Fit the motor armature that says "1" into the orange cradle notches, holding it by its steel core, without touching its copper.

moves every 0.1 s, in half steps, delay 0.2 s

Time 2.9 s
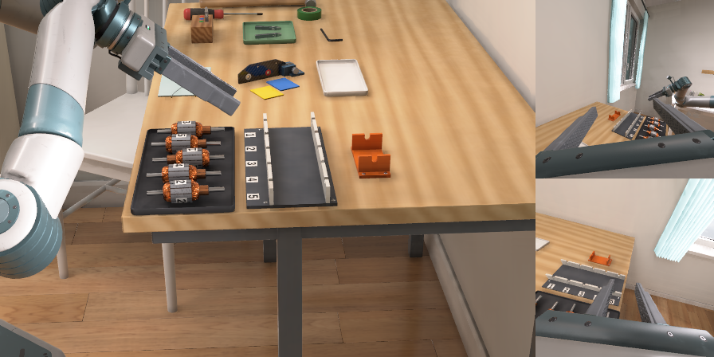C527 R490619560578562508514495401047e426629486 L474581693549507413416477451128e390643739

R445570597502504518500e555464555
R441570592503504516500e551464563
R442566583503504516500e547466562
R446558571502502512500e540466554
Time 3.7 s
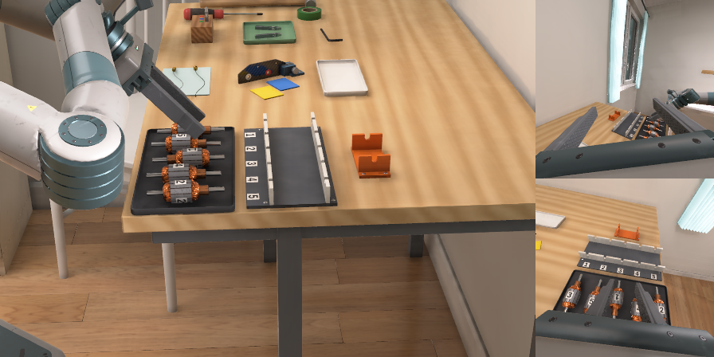C527 R474641590566575505509499400047e445616506 L474581693549507413416477451128e390643739

hold
R496498501
R498498501
hold
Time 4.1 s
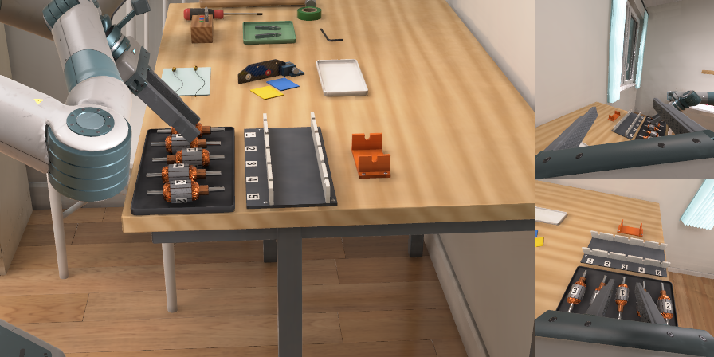C527 R472643592566575505509500400047e447614509 L474581693549507413416477451128e390643739

hold
hold
R497498497
hold
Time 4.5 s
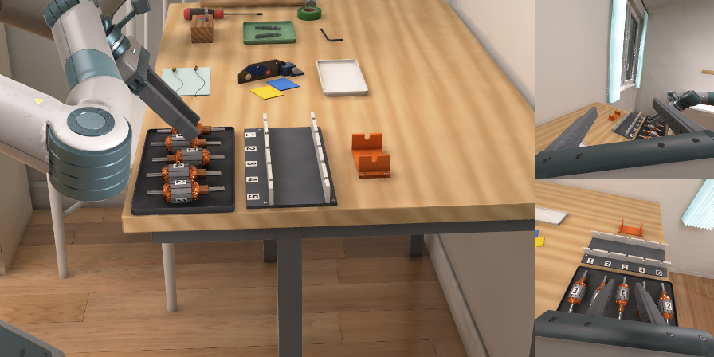C527 R472643592565575506509500400047e447614509 L474581693549507413416477451128e390643739

hold
hold
hold
hold
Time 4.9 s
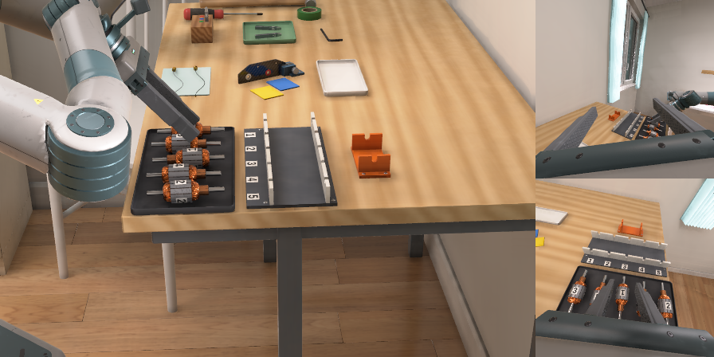C527 R472643592565575506509500400047e447614509 L474581693549507413416477451128e390643739

hold
hold
hold
hold
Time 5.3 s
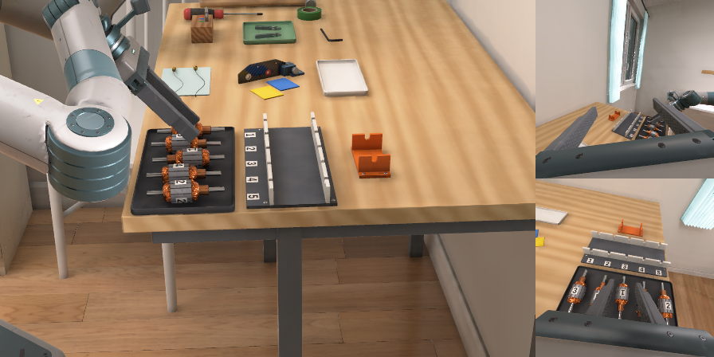C527 R472643592565575505509500400047e447614509 L474581693549507413416477451128e390643739

hold
hold
hold
hold
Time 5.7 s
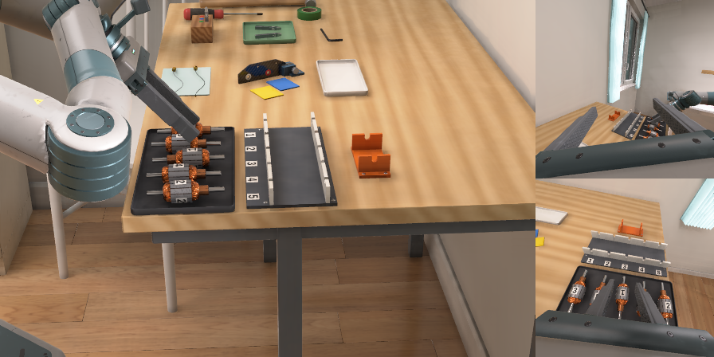C527 R472643592565575505509500400047e447614509 L474581693549507413416477451128e390643739

hold
R500514500501500502500e498494494
R500532500e497486486
R502548499e496484482
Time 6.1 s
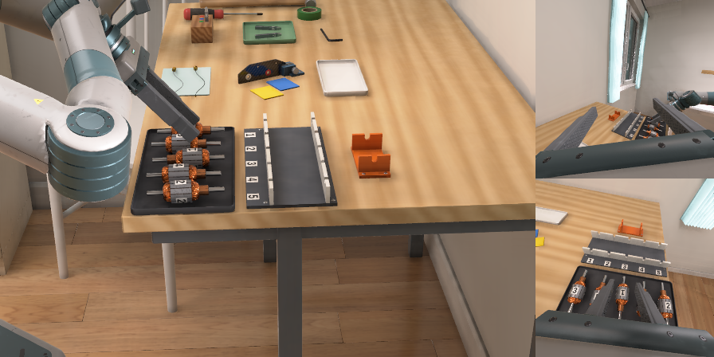C527 R472643592565575506509500400047e447614509 L474581693549507413416477451128e390643739

R499554498e496486482
R499552498e494502487
R497544499e492514490
R497530499e494516494
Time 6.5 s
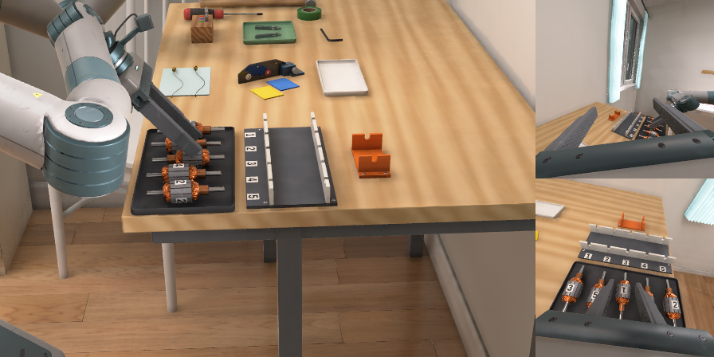C527 R472651592565576505509500400047e447612506 L474581693549507413416477451128e390643739

R497520499
hold
hold
hold
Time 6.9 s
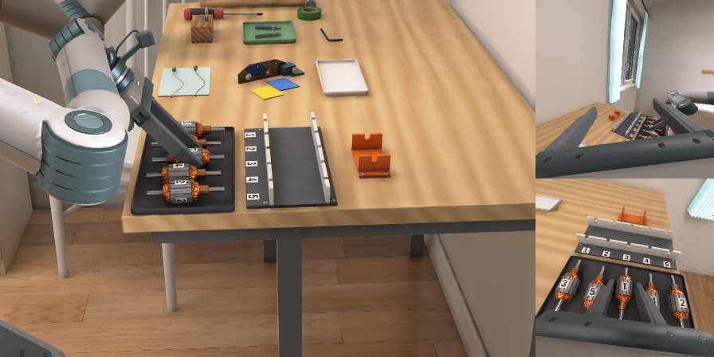C527 R472657592565576506509500400047e446614505 L474581693549507413416477451128e390643739

hold
hold
hold
hold
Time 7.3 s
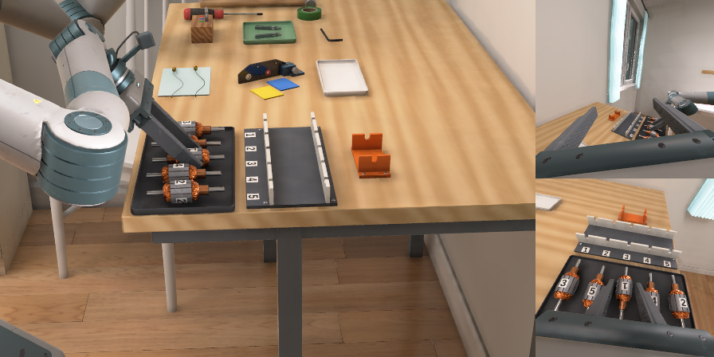C527 R472657592565576506509500400047e445614505 L474581693549507413416477451128e390643739

hold
hold
hold
hold
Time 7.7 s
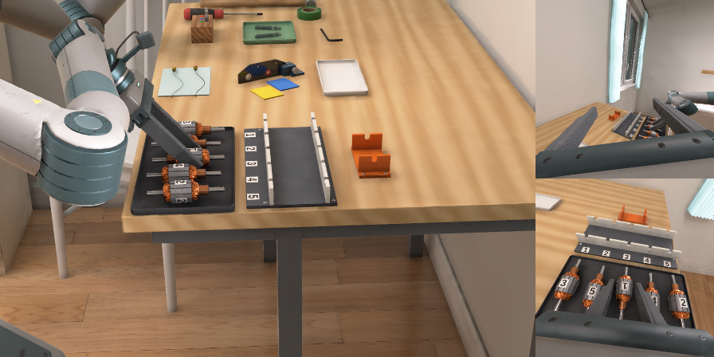C527 R472657592565576506509500400047e445614505 L474581693549507413416477451128e390643739

R498498501500500500477
hold
hold
hold
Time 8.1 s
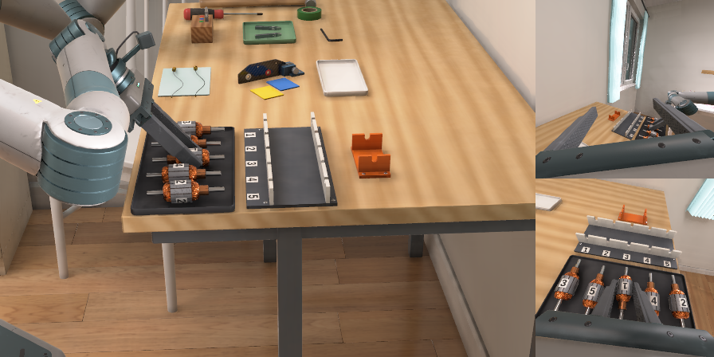C527 R472657592565576506509500400034e445614505 L474581693549507413416477451128e390643739

hold
hold
hold
R497488499
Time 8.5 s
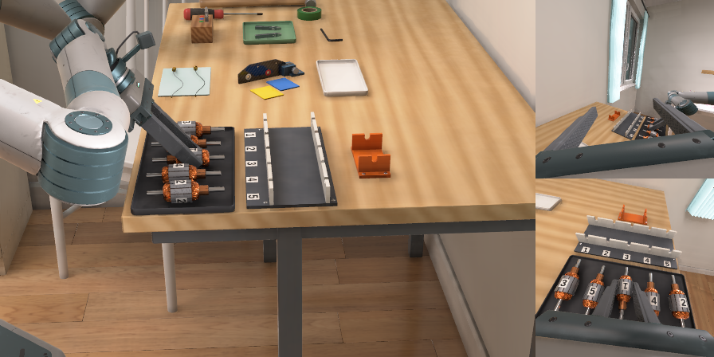C527 R472657592565576505509500400034e446614506 L474581693549507413416477451128e390643739

R497474499
R502450499502500499500e511454501
R506430500e516426499
R527418504499490498500e510416486
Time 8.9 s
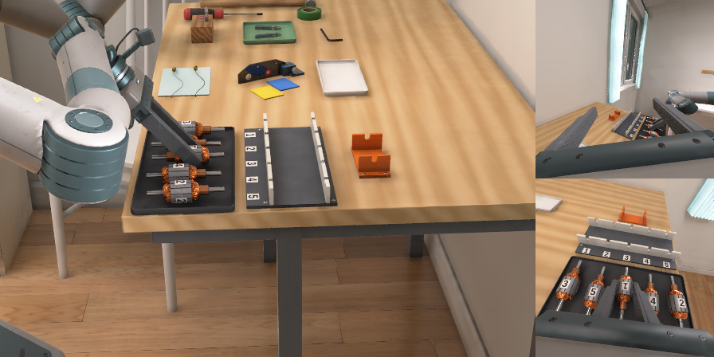C527 R472656592565576506509500400034e446614506 L474581693549507413416477451128e390643739

R553418505497478497500e496430470
R575434508496466495500e482450453
R581452508496460493500e475472445
R579472509495456491500e472492450
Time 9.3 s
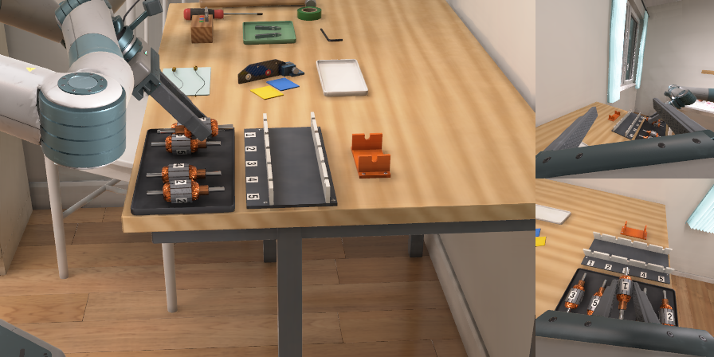C527 R478642593565576510516499401034e447601504 L474581693549507413416477451128e390643739

R575482510495456491500
R573490509495454491500
R571494509495454491500
R570496508495454491500
